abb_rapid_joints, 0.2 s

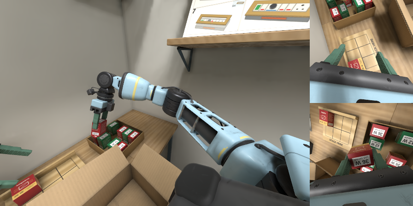R joints 122 33 -78 64 106 -89 -2, 639 -194 169, 2 39 -92, 59 -75 -31, 53. L joints 117 22 -78 61 -61 80 -79, 623 56 159, -11 -65 -76, -90 38 -20, 84. Torso joints 387. Base. Camera 182 -69 472, 59 -68 -44, -75 -66 0
T_ROB_R: MoveAbsJ [121.7,32.6,-78.4,64.1,105.6,-89.5,-2.4], vmax, fine, tool0;
T_ROB_R: g_MoveTo 53.3;
T_ROB_L: MoveAbsJ [117.1,22.4,-77.6,60.7,-61.1,79.9,-79.3], vmax, fine, tool0;
T_ROB_L: g_MoveTo 84.0;
Set_torso [387.4];
Set_base [0.0,0.0,0.0];

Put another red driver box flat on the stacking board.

T_ROB_R: MoveAbsJ [122.0,31.8,-77.7,64.4,111.9,-89.0,-8.1], vmax, fine, tool0;
T_ROB_R: g_MoveTo 43.5;
T_ROB_L: MoveAbsJ [117.5,22.0,-76.2,59.0,-56.4,81.8,-87.4], vmax, fine, tool0;
Set_torso [383.9];
Set_base [-0.2,0.2,0.0];
